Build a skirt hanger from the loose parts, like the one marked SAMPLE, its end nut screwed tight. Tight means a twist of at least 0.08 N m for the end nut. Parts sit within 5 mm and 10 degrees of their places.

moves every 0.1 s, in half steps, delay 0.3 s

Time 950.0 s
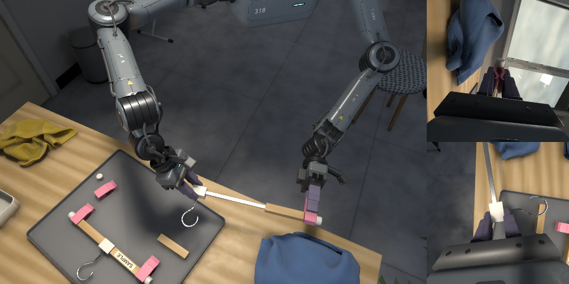C553 R479692353547587487473500404027e425612433 L553692335473500404503400500021e622661450

R564498480
R568500480
R565502481499500502515
R555500485
R539500488
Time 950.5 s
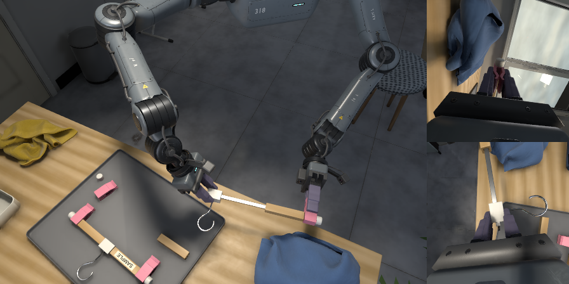C553 R491692350548587487473500404027e431613428 L553692335473499404503400500021e622661450

R521500495
hold
R500500500
hold
hold
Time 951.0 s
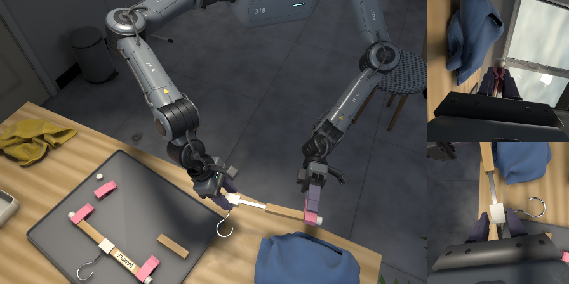C553 R502693347547587487473500404042e438613423 L553692335473500404503400500021e622661450

hold
R498482499
R495464497500500500494
R481450484501502498500
R462450470501506498500
R439480456500510500500
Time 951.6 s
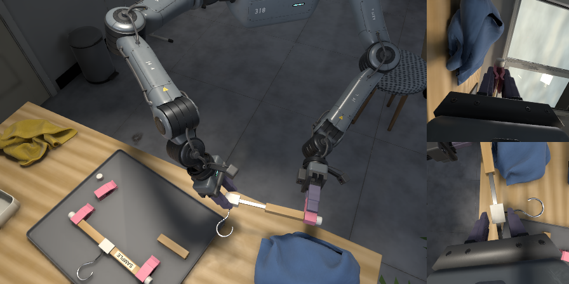C553 R502690347547587486473500404042e438612423 L553692335473500404503400500021e622661450

R423514444500512500500
R415532442498512499500
R414536444498512499500
R414544453498516499500
R417552461498518499500
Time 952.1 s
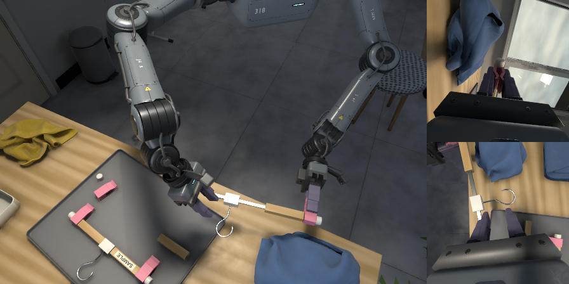C553 R487686336547587483465501406036e440610422 L553692335473500404503400500021e622661450

R420564476498518499500
R429568489498518499500
R445560499500516500500
R461544503500512500500
R479524501
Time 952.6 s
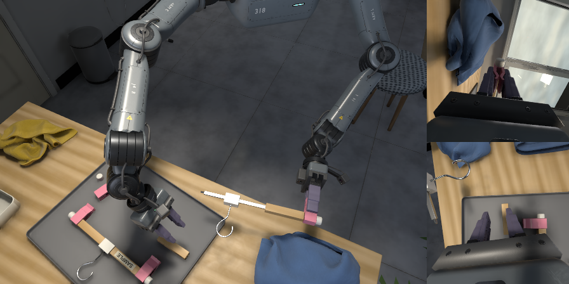C553 R464700326545586475452500412036e446619418 L553692335473500404503400500021e622661450

R493510501
hold
hold
hold
R507510495
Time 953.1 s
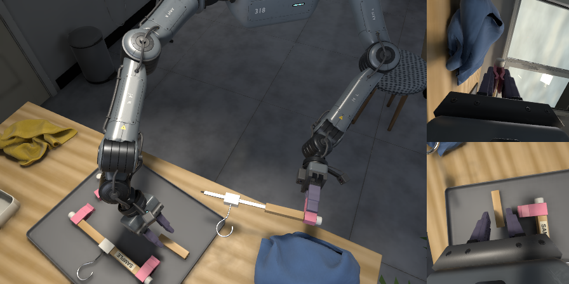C553 R457708326543586472446500416036e445625419 L553692335473500404503400500021e622661450

R514522489
R519534489
R518538491
R512534495
R504528497
R499516497
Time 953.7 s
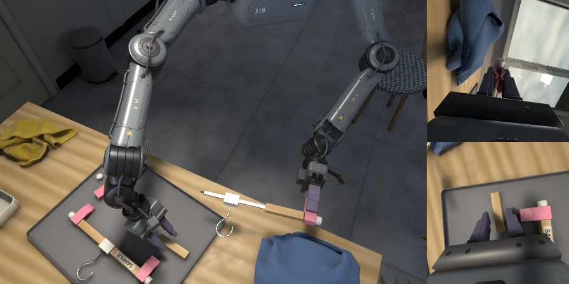C553 R460712325543586473446500416036e449629417 L553692335473500404503400500021e622661450

hold
hold
R500500500500500500464
hold
hold
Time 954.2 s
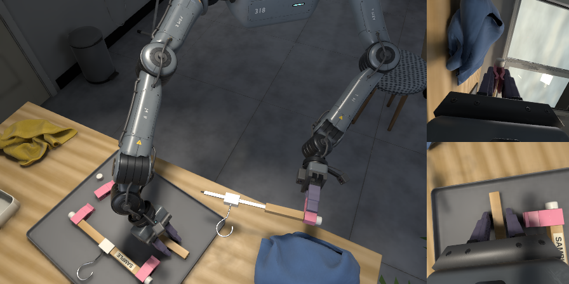C553 R461718324543586473446500416036e454633416 L553692335473500404503400500021e622661450

hold
hold
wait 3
R500488500
R502474501
R506458505500494500500
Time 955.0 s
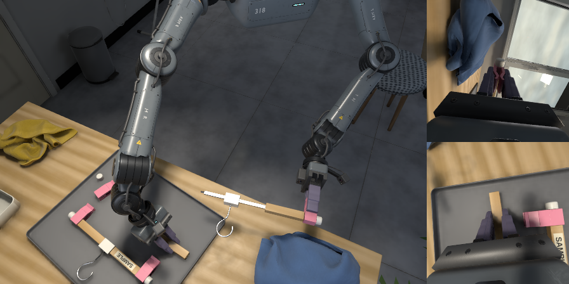C553 R461719324543586473446500416021e454633416 L553692335473500404503400500021e622661450

R512452517500486500500
R526458533500474500500
R536472545500464500500
R533484541500468500500
R526490529502478501500
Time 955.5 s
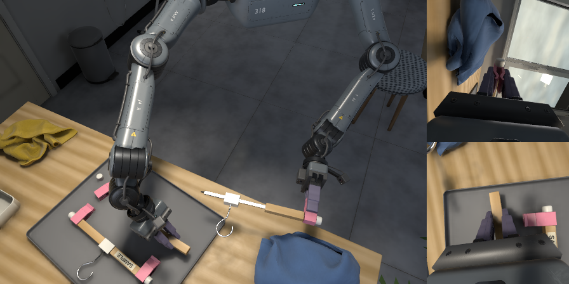C553 R463711325544586474450500413021e448627417 L553692335473500404503400500021e622661450

R514494516502486501500
R506498505
R502500501
hold
hold
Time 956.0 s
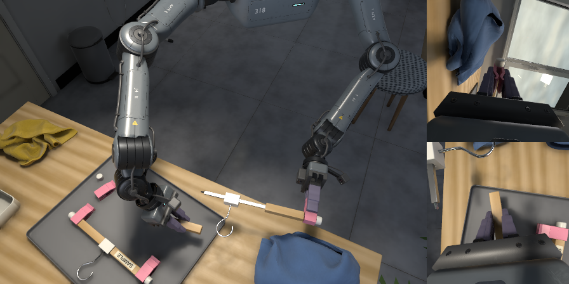C553 R470706334548586486472500404021e444620419 L553692335473500404503400500021e622661450

hold
R494492513
R486484529
R476472548
R472462564
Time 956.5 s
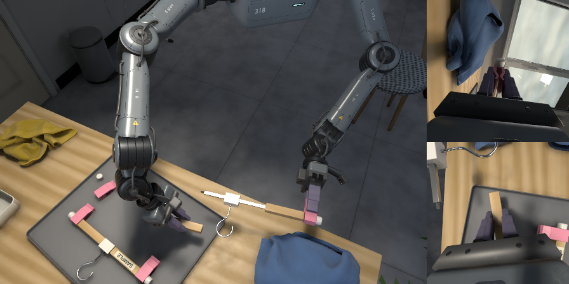C553 R470706335549586486473500404021e444620419 L553692335473500404503400500021e622661450

R475456572
R485458571
R505466552
R522476531
R520486514
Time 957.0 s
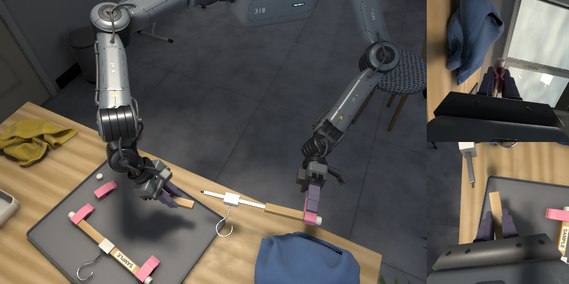C553 R464697351548586486472499404021e426614432 L553692335473500404503400499021e622661450

R510494503
hold
R500500500
hold
hold
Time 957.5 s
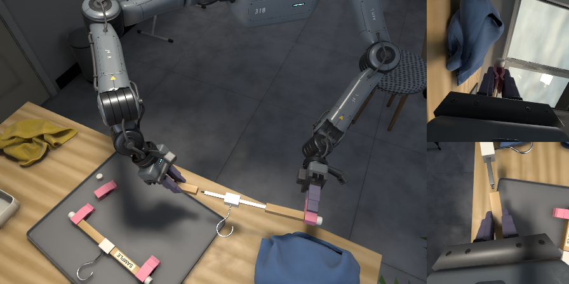C553 R467692357549586486473500404021e420613439 L553692335473500404503400500021e622661450

hold
R504502500
R507502499
R510502498
R510502498499500497500
R511502496
R510500498
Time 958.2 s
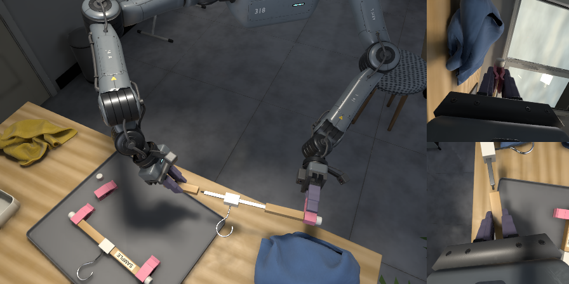C553 R468693357549586486473500404021e420613439 L553692335473500404503400500021e622661450

R510500498
R511500496
R511500496
R509500496
R509500496
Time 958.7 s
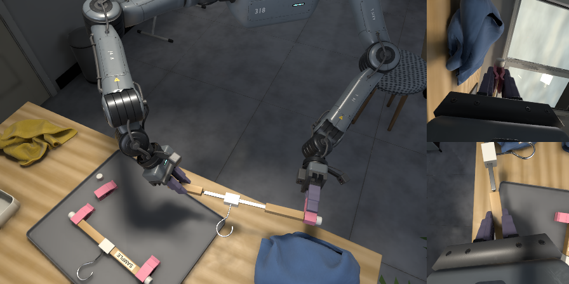C553 R471693356550586486473500404021e421613438 L553692335473500404503400500021e622661450

R508498497
R505498498
R503500499
hold
hold
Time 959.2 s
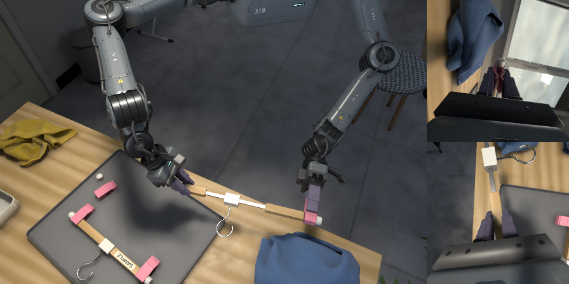C553 R473693355550586486473500404021e422613437 L553692335473500404503400500021e622661450

R513498496
R531500491
R550500485
R561500481
R568500480
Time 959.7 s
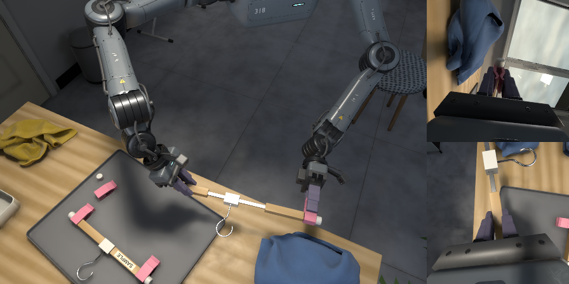C553 R476693355550586486473500404021e422613436 L553692335473500404503400500021e622661450

R568500480
R568498480
R565500481500500500515
R555500485
R538500488
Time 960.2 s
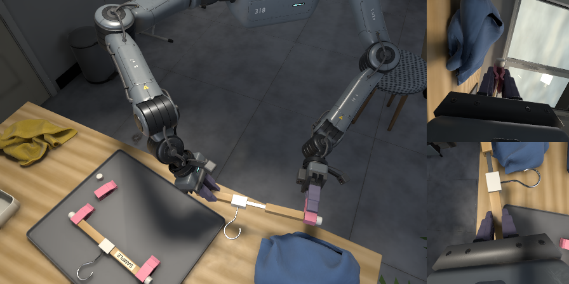C553 R493693350549586486473500404021e430614429 L553692335473500404503400500021e622661450

R519500494
hold
hold
hold
hold
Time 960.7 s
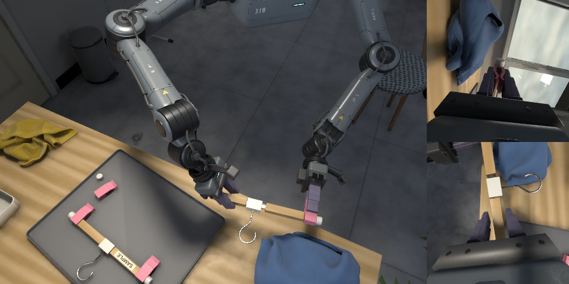C553 R504693347549586486473500404036e438614423 L553692335473500404503400500021e622661450

hold
R500484500
R496466500500500500540
R481448497500504500540
R462444496500506500540
R432470497502510501540
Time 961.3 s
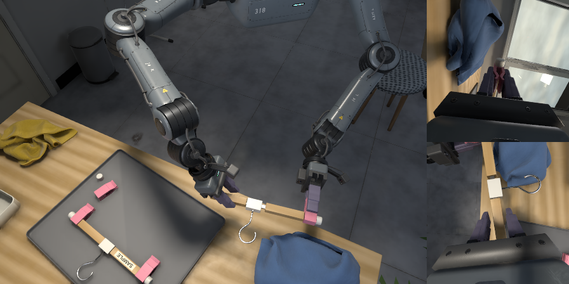C553 R504691347550586486473500404036e437614423 L553692335473500404503400500021e622661450

R410500497502514501529
R399516496500516500500e462504532
R397520495499516502500e467504530
R398520494499514502500e470504528
R400518495500514500500
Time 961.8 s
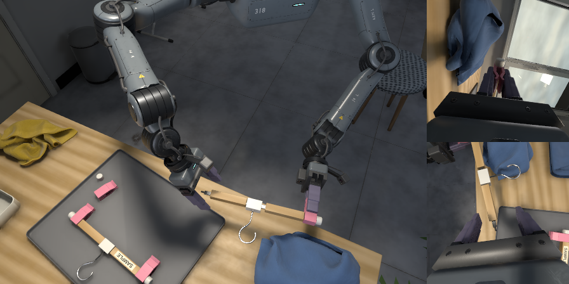C553 R487683346548586482464500407076e431610428 L553692335473500404503400500021e622661450

R400518499502516501500
R401520502502516501500
R400522508499516502500
R401524515499516502500
R404528526500516500500
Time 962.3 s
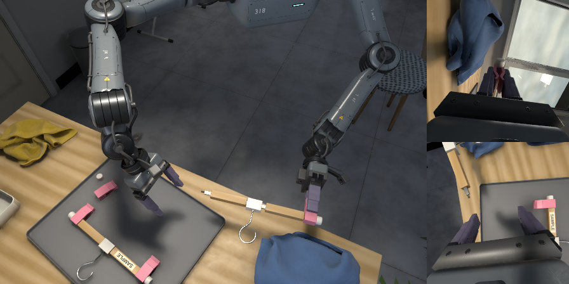C553 R459689345544586476451501413085e423612436 L553692335473500404503400500021e622661450

R409530535500516500500
R411530543502516501500
R416530547502516501500
R417532550499514502500
R419532551499514502500
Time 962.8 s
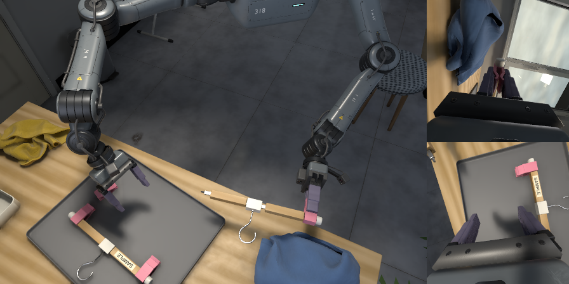C553 R433696352539587469438500421085e415616445 L553692335473500404503400500021e622661450

R422530553500514500500
R427528548500514500500
R441524538500512500500
R458516526500508500500
R477508515
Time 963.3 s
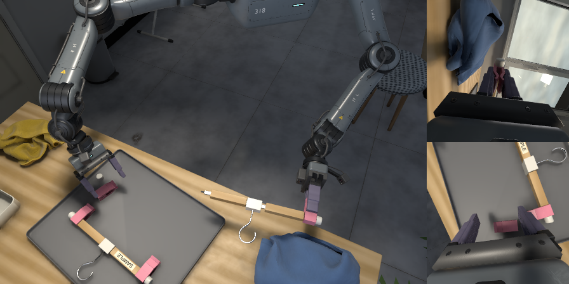C553 R410704366534587464428500431085e407619459 L553692335473500404503400500021e622661450

R491504504
hold
hold
hold
R505510494
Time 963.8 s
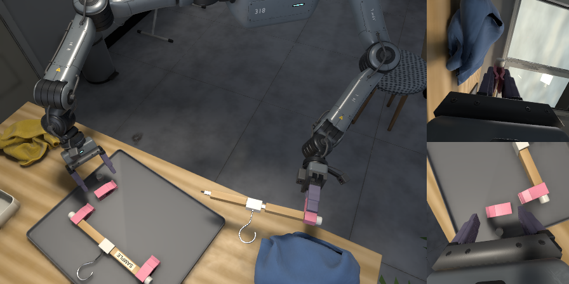C553 R402708371533587463425500434085e405620465 L553692335473500404503400500021e622661450

R512522486500498500500
R515532483500496500500
R513538484
R507536490
R504528497500498500500
R500514500
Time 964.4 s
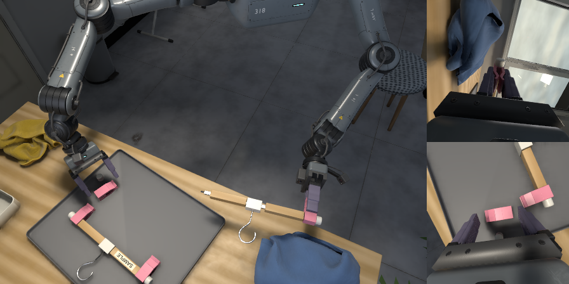C553 R404712369533587463426500433085e407621461 L553692335473500404503400500021e622661450

R500504500
hold
R500500500500500500460
R500500500500500500460
R500500500500500500460
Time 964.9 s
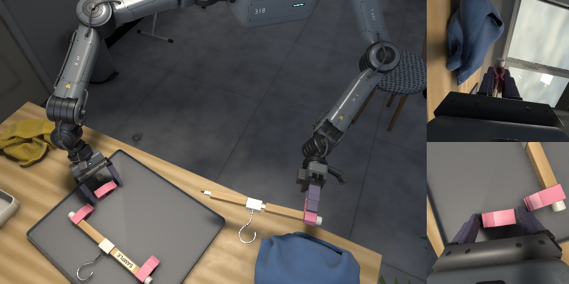C553 R405718368534587464426500432085e408622458 L553692335473500404503400500021e622661450

hold
R499500497500500500460
R499500497500500500490
R500500500500500500490
R500500500500500500490
hold
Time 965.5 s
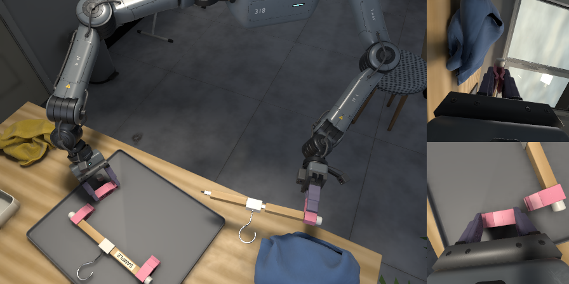C553 R405718368534587464426500432066e408622458 L553692335473500404503400500021e622661450

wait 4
R503484499
R506468496
R526456484500494500500
R552456472500486500500
R576472460500480500500e519484462
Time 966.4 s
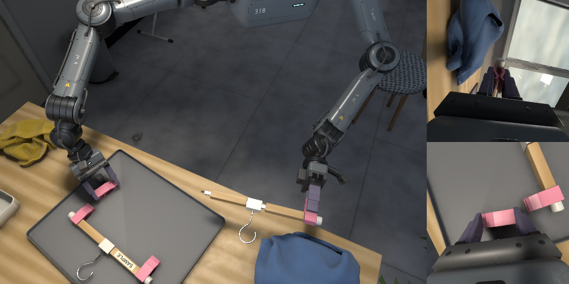C553 R406716368534587464426500432066e408622458 L553692335473500404503400500021e622661450

R588488454500478500500
R594494451500476500500
R592498454500476500500
R591496452500478500500
R591496452500478500500
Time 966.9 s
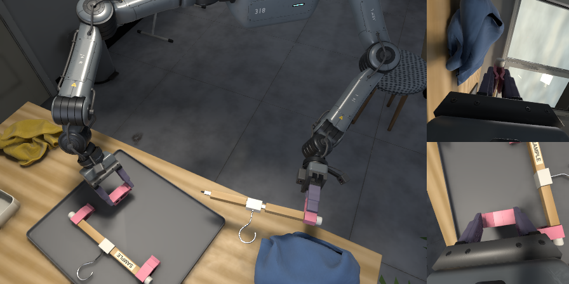C553 R423708358539587469438500422066e411619451 L553692335473500404503400500021e622661450

R593496453500476500500
R592496454498476499500
R588496454498478499500
R582498456500480500500
R567498464500482500500
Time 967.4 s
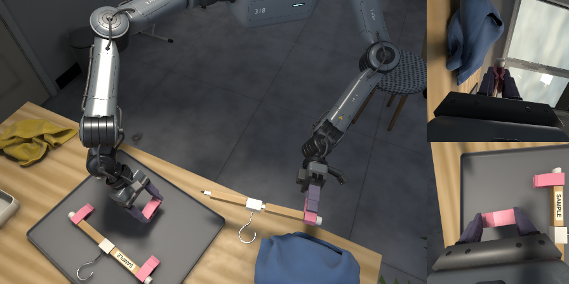C553 R449707345545587479457500410066e424618434 L553692335473500404503400500021e622661450

R548498475500488500500
R524498487500494500500
R509500496
hold
hold
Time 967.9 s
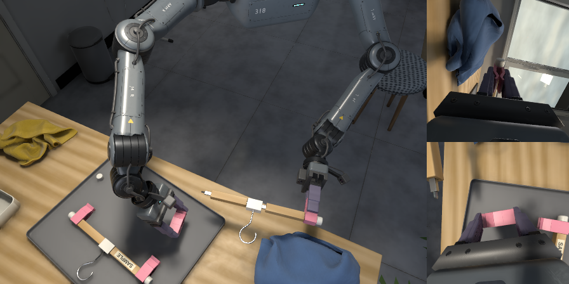C553 R467707336548587486472500404066e441619421 L554692335473500404503400500021e622661450

hold
R502492514
R508482533
R514468556
R520460572
R527456576
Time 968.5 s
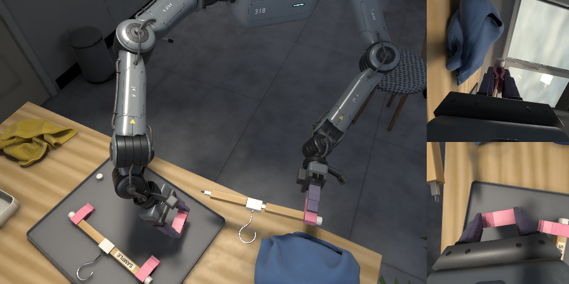C553 R468706337548587486472500404066e441619421 L554692335473500404503400500021e622661450

R533460572
R536468554
R536476531502498501500
R525486513
hold
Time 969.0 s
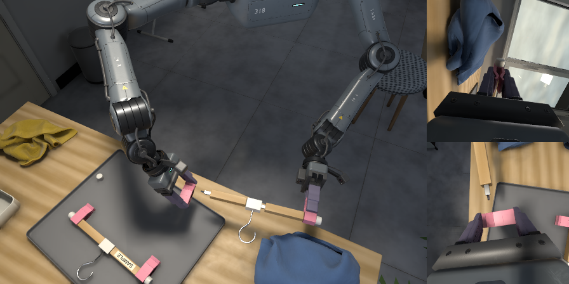C553 R474696355548587486472499404066e423613436 L553692335473500404503400499021e622661450

R502500501
hold
hold
hold
R501500498
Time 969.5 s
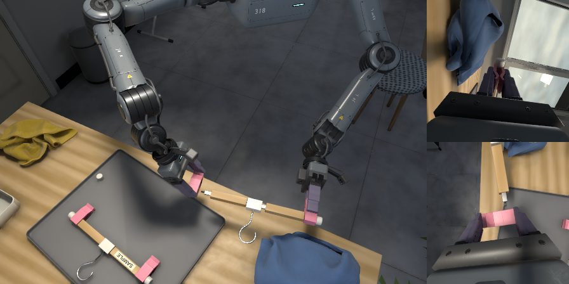C553 R479693359547587487473500404066e421612437 L553692335473500404503400500021e622661450

R504502500
R507502499
R510502498
R510502498
R508500497499502497500
R509498496
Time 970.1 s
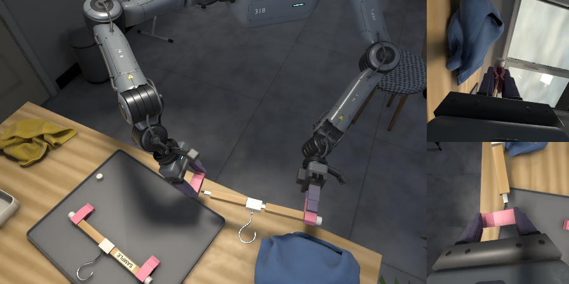C553 R480693359547587487473500404066e422612437 L553692335473500404503400500021e622661450

R508500497500500500500
R509500496
R509500496
R510500498
R508500497
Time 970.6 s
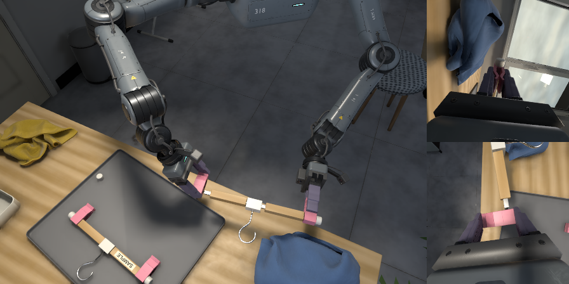C553 R483693359548587486472500404066e422613436 L553692335473500404503400500021e622661450

R505500498
R503500499
hold
hold
R510500498
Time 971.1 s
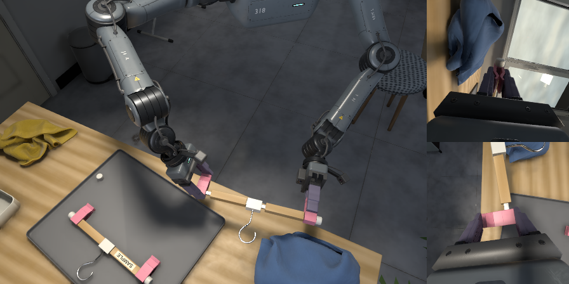C553 R485693358548587486472500404066e423613435 L553692335473500404503400500021e622661450

R519500494
R521498493
R521498495
R516500495
R511500496500500500519
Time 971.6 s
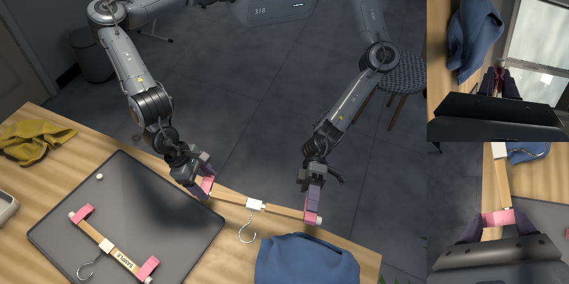C553 R488693357548587486472500404066e424613434 L553692335473500404503400500021e622661450

R506500496
hold
hold
hold
hold
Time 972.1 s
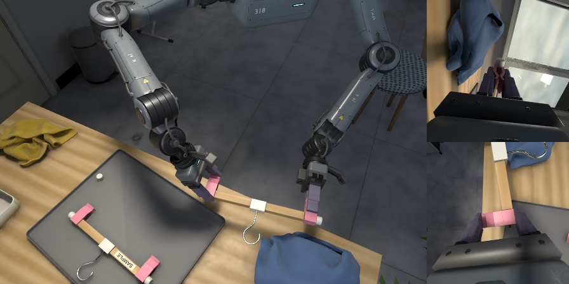C553 R491694356548587486472500404066e426613432 L553692335473500404503400500021e622661450

hold
hold
R500482500
R496464500500500500460e495480506
R479450498501502503460
R456448498504506506460 L498498499501500503500
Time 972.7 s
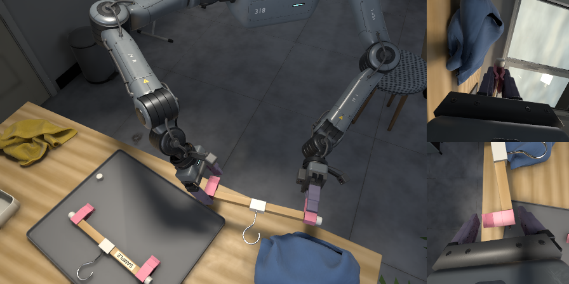C553 R491693356548587486472500404085e427613432 L553692335473500404503400500021e622661450

R426472496506510510500 L490498502503500508500
R404504495507514513461 L482496504504500513500
R394520494509516513500 L472496506505500521500
R393522495509516513500 L467494508505500525500
R394520496509514513500 L465494507506500528500
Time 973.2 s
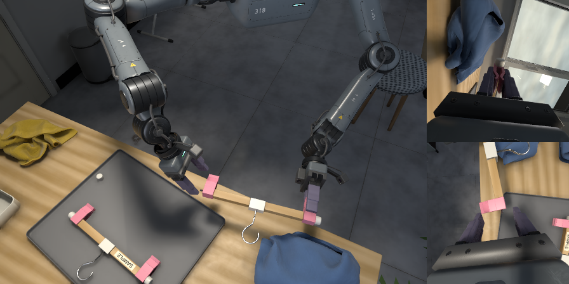C553 R479683356542590486467501406058e424607435 L552692335473500404506400498021e622661450

R394520496508514515500 L465494507506500528500
R396522502508516515500 L464496509507500526500
R396526511508516515500e499496502 L464494509507500526500
R397528522508516515500 L464494509506500528500
R400528530508516515500 L465494507506498528500
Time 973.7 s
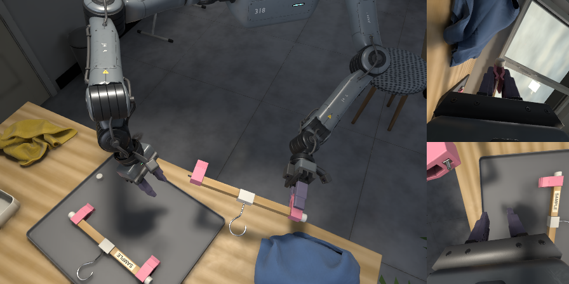C553 R449689355529595488453503412041e423608436 L543691338473500404528404492021e616665451

R405532542509514513500 L464494509507498526500
R411532549507514513500 L464494509507500526500
R414532555506514514500 L472494506504500522500
R419534560508514515500 L479498505504500515500
R420532561509514513500 L490498502502500510500
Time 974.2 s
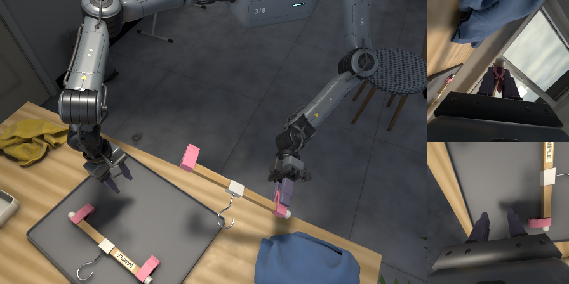C553 R422697363515599493440503420041e421609438 L533689340474500403550415486021e609669453

R425532556508514511500
R440524544504510509500
R457516532503508508500
R478510518
R490504506
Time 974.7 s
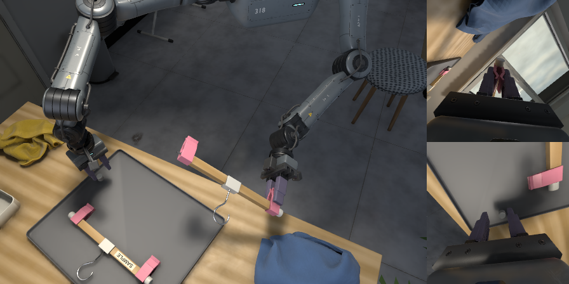C553 R400706379503600499430501429041e414613447 L530689341474500403559420484021e605670454

R498500499502500501500
hold
hold
hold
R501514498
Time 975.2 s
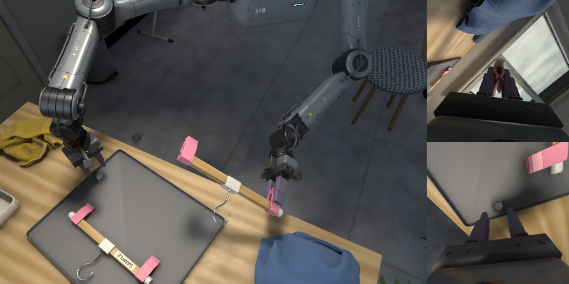C553 R396708382500600500428500431041e412614450 L530689341474500403558420484021e605670454

R501528494
R502538492 L500498500
R501542494e507522486
R499538497
R500528500
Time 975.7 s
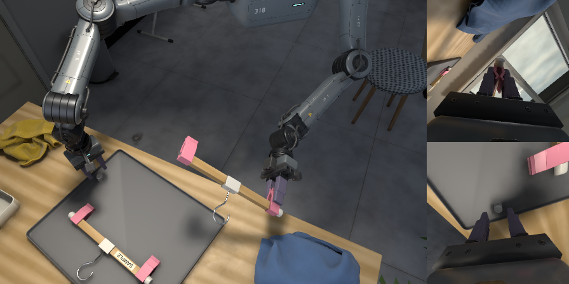C553 R396712382500600501428500431041e413615448 L530689341474500403558420484021e605670454

R501514498
hold
hold
R500500500500500500460
hold
